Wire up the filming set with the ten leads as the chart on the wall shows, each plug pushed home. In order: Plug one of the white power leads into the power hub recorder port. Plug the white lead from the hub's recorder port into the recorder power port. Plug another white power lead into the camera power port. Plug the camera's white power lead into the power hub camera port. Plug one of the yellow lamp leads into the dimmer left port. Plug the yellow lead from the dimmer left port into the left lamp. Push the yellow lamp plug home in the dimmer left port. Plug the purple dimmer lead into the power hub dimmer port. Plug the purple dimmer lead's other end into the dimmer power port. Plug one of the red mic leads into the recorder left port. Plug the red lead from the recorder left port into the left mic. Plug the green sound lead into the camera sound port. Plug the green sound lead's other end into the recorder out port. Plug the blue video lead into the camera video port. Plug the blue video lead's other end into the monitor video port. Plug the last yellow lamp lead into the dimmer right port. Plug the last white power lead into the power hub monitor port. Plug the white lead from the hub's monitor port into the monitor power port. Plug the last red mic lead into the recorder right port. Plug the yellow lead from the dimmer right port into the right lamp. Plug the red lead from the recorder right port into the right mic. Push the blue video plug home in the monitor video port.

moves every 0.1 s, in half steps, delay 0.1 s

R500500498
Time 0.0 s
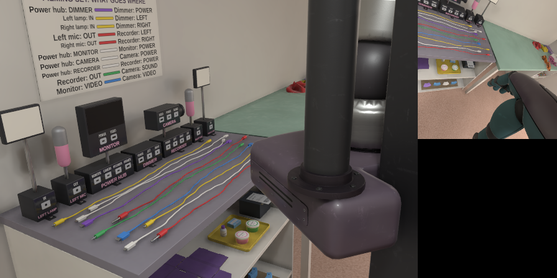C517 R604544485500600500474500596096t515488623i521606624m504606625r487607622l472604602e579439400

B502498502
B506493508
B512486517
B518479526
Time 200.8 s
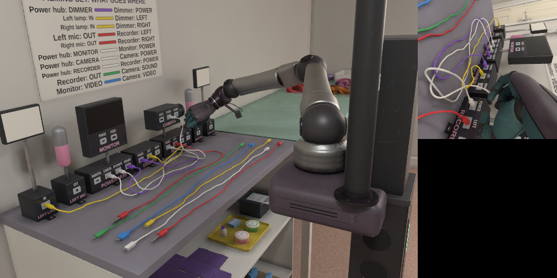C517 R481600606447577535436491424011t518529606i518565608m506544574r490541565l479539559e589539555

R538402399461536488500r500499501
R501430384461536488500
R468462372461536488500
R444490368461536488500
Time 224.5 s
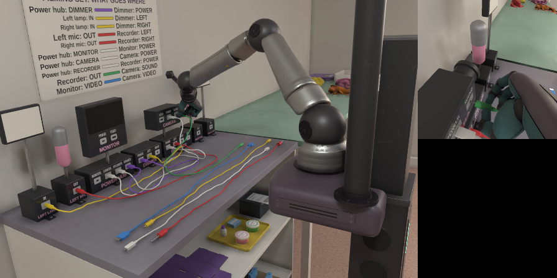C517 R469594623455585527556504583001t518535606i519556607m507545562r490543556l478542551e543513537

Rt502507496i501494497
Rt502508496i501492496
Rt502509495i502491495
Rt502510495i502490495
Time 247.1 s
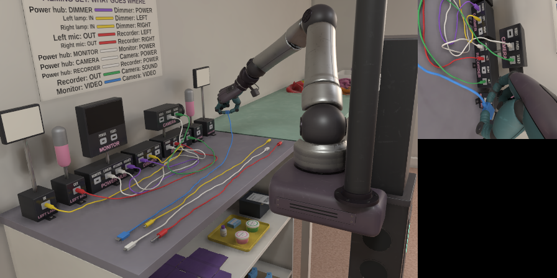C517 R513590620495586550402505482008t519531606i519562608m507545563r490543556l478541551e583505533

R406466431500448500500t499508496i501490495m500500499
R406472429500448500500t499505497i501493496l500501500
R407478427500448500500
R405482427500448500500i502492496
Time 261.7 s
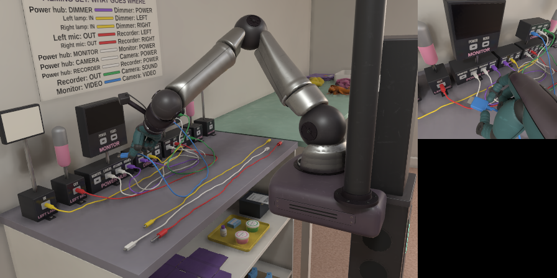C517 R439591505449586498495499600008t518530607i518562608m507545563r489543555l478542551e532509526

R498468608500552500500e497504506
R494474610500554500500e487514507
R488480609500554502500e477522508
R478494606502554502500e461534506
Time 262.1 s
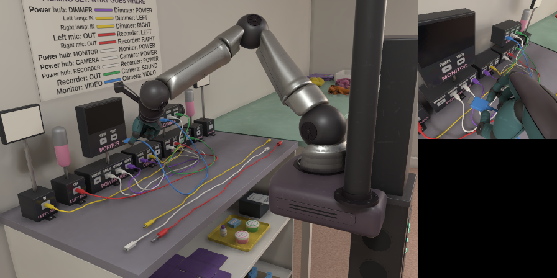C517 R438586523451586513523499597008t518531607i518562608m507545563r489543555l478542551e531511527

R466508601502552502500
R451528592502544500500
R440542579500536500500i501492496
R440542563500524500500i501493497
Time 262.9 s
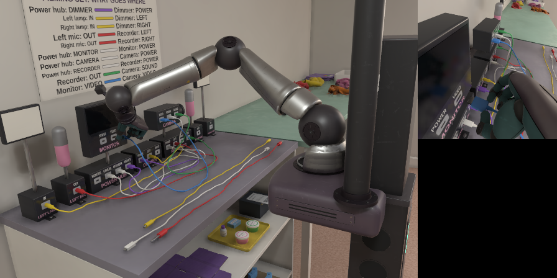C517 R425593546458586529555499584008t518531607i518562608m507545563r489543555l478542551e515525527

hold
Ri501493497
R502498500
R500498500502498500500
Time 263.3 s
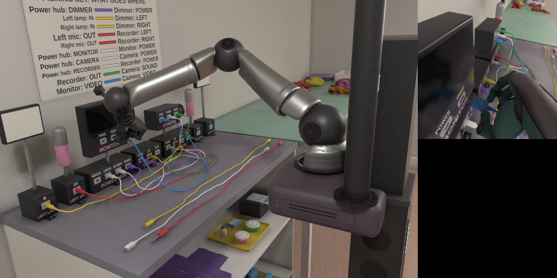C517 R425593547458586529555499584008t518531607i518562608m507545563r489543555l478542551e515525527

R496498504502490500500
R491498507504482498500
R489498511
R489498511
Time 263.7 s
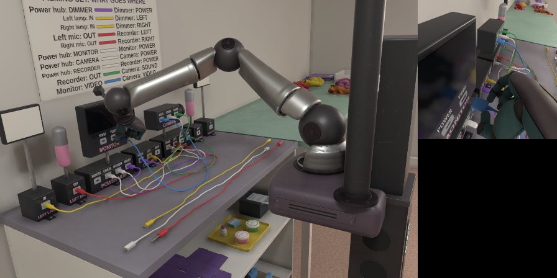C517 R424593547457586528550497586008t517531607i518562608m507545563r489543555l478542551e516525528

R491500507500496500500
R491500505
hold
hold
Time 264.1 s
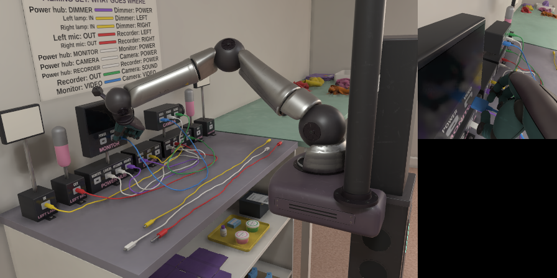C517 R422593548456586527548497588008t517531607i518562608m507545563r489543555l478542551e515526528

R500498502i502492496
Rt501507496i502490495
Rt501508496i502489494
Rt501510495i502488493
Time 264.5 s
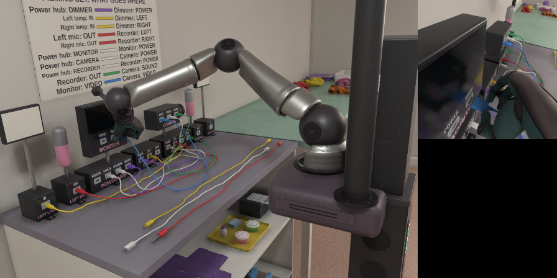C517 R422593548456586527548497588008t517531607i518562608m507545563r489543555l478542551e515526528

Rt502514493i503484491r500500501
R500498502t503522487i505478485m500500501
R498498502t503525484i505475482
R494498501t503526483i504474481
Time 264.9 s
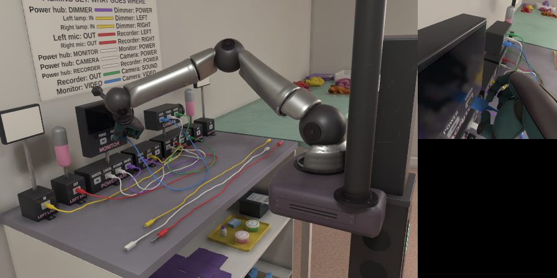C517 R422593549456586527548497588008t517531607i519562608m507545563r490543556l478542551e515526528

R491498505
R489498509t504526483m500500499r500500499
R487498511
R485498513
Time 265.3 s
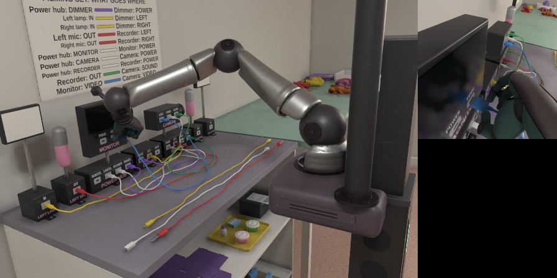C517 R421593549456586527548497588007t517531607i518562608m507545563r490543556l478542551e514526527

R485498515
R483498514
R485498513
R485498511
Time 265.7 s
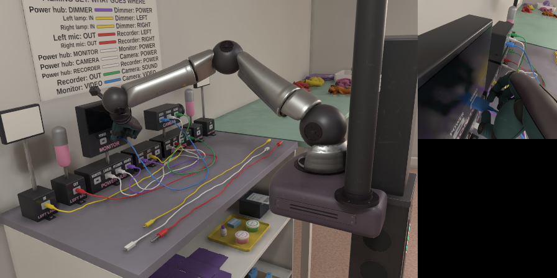C517 R420593550456586527548497588007t516531607i518563608m507545562r490543556l478542551e514527527

R487498511
hold
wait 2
R496498504
R502498500t505520489i505478487
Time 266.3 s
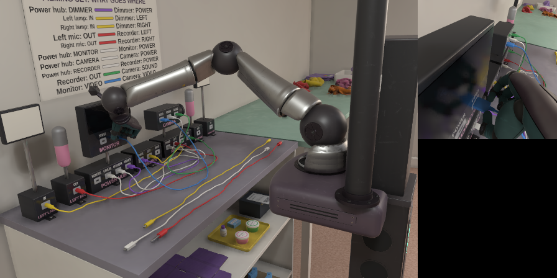C517 R419593550456586527548497588007t514532607i518563609m507545562r490543556l478542551e513527527

Rt502507497i502492497
R502498500t500499500i500501500
R502498500t500496501i500503500
Rt499495501i499506500
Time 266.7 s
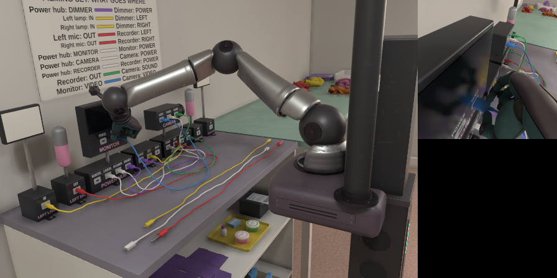C517 R419593550456586527548497588008t514531607i518563609m507545562r490543556l478542551e514527527

Rt501494501i499505499m500499505r500498504l501498502
Rt502497499m500498507r500499504l501497504
Rt503500499i500500499m500499508r500498507l500499504
Rm500500506l500499503
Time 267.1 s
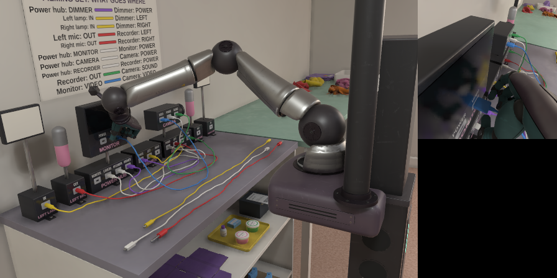C517 R419593550456586527548497588016t515525607i517569608m507543568r490541559l479540554e514527527

R504494498m500500504r500500504
R506490497m500500503r500500502l500500502
R517480488r500500502l501500502
R531472473500498500500r500500502
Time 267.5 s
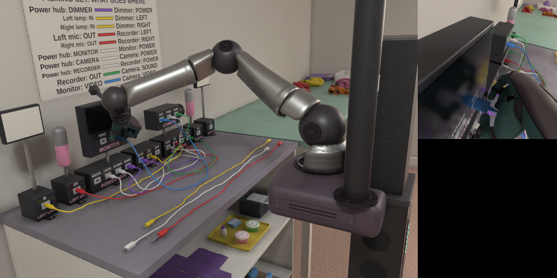C517 R419592549456586527548497588014t517526607i517568608m507543574r490541564l478539557e514526527

R549462450500496500500l500500502
R563456430500492500500t501503500i501496500r500500501l500500502
R564460416500478500500t501506498i501494498m500500499r500500499l500500501e556444501
R559472411500466498500t500503500i500497500m499500500r500499500l501500501
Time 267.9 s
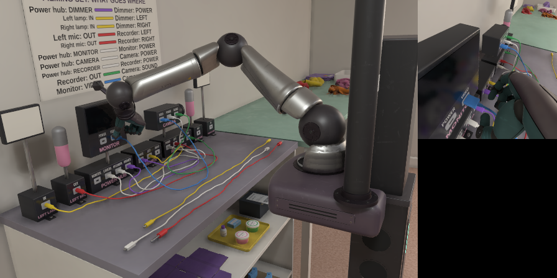C517 R426587542455586526545497589012t517528607i518566608m507543574r490541566l478539559e521518526

R549490412500456498500t501509496i501492496m500500499r500500499l501500499
R538502413498452498500t500499501i500501501m500500501r500500501l500500501
R532514413498448498500t501504498i501494498m500500499r500500499l500500499
R528520414498448500500t500496502i499504502m500500501r500500501l500500501
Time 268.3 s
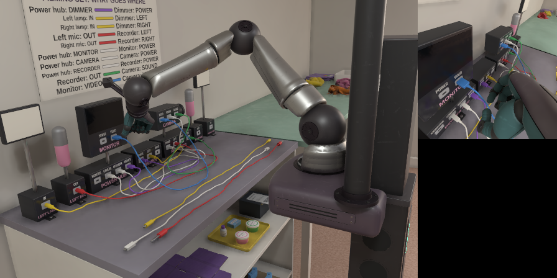C517 R433585527451586515525497597004t518533605i518561606m506543574r490540566l479539559e529512527

R530526414498448500500
R530530416498448500500
R532534417498448498500
R532534421498448498500
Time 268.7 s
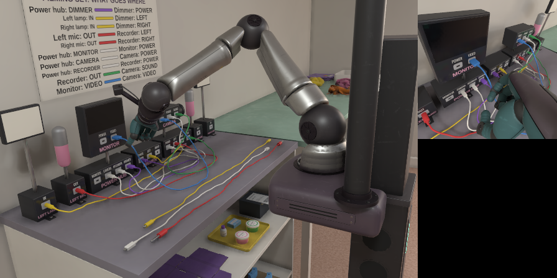C517 R437589514449586501497497600008t518531606i518564607m506543574r490540566l479539560e534509528

R534536421498448498500e520504518
R535538423498448500500e520508522
R537540423498448500500e516512524
R537542425498448500500e512514521
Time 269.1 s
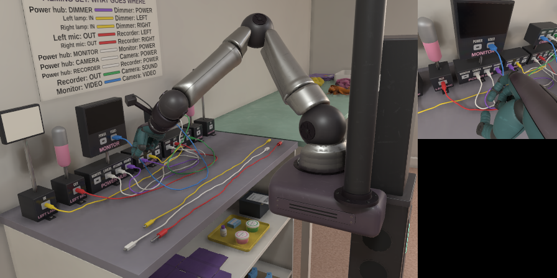C517 R441595501452587487470498595008t518530606i518564607m506543574r490540566l479539560e537510531

R537544425498448500500e508518523
R535546427498448500500e504524524
R535552431500448500500e497532528
R532558435500450500500e491540533
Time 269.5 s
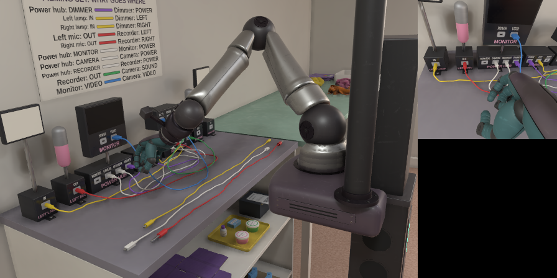C517 R447602489458587473444498583008t518530606i518564607m506543574r490540566l479539560e538513534

R530566441498450500500e486550537
R527572448498450498500e484560541
R522586458498456498500
R519596466500462500500
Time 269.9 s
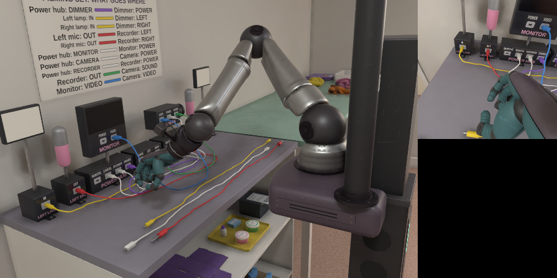C517 R451613479467587463424499565008t518530606i518564607m506543574r490540566l479539560e536521540

R514594477
R509580487
R505552494
R502528496500498500500
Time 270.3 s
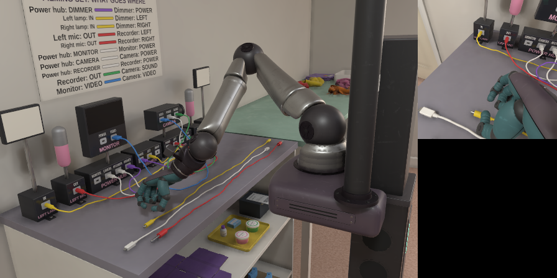C517 R453627475472587459416499555008t518530606i518564607m506543574r490540566l479539560e530534545

R502510498
hold
hold
R502508500498502500500e497518506
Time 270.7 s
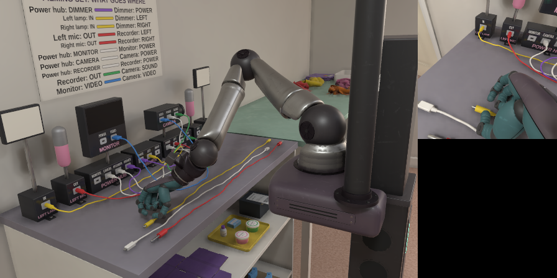C517 R453629475473587459416499554008t518530606i518564607m506543574r490540566l479539560e530535545

R504518498498504500500e493530509
R504526498
R504528498t500505500i501495500
R502524498
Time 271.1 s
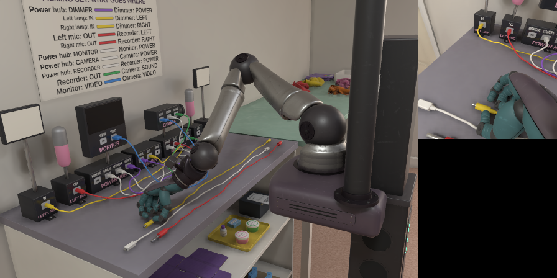C517 R453632475472587458417500556007t518531606i518563608m506543574r490540566l479539560e528540546

R502518500
Ri500495500
hold
Rt500500499i500498499r500500499l500500499
